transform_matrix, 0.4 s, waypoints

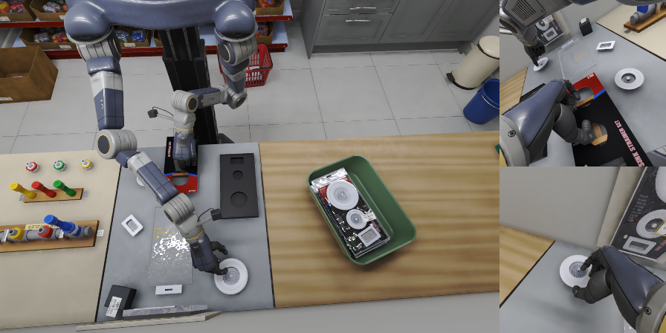R 684 147 55, 4 50 -87, 100 0 5, 22, tips 15 21 124, 15 73 125, 6 43 74, -10 40 66, -22 39 60. L 322 -16 50, 0 -18 -98, -100 -1 0, 30, tips 16 -16 107, 16 -78 107, 6 -44 74, -10 -40 66, -21 -39 60. Base. Camera 809 203 951, -45 4 -89, 5 100 2
right matrix: -0.020 0.999 0.041 0.684 0.867 -0.004 0.498 0.147 0.498 0.046 -0.866 0.055; gripper: 0.022; thumb: 0.015 0.021 0.124; index: 0.015 0.073 0.125; middle: 0.006 0.043 0.074; ring: -0.010 0.040 0.066; little: -0.022 0.039 0.060
left matrix: 0.014 -1.000 0.001 0.322 -0.984 -0.014 -0.178 -0.016 0.178 0.001 -0.984 0.050; gripper: 0.030; thumb: 0.016 -0.016 0.107; index: 0.016 -0.078 0.107; middle: 0.006 -0.044 0.074; ring: -0.010 -0.040 0.066; little: -0.021 -0.039 0.060
base: 0.000 0.000 0.000

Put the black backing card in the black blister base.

right matrix: -0.017 0.999 0.047 0.686 0.864 -0.009 0.504 0.148 0.503 0.049 -0.863 0.054
left matrix: 0.012 -1.000 0.005 0.321 -0.985 -0.012 -0.174 -0.019 0.174 -0.003 -0.985 0.015; middle: 0.006 -0.044 0.075; ring: -0.010 -0.041 0.066; little: -0.021 -0.039 0.059
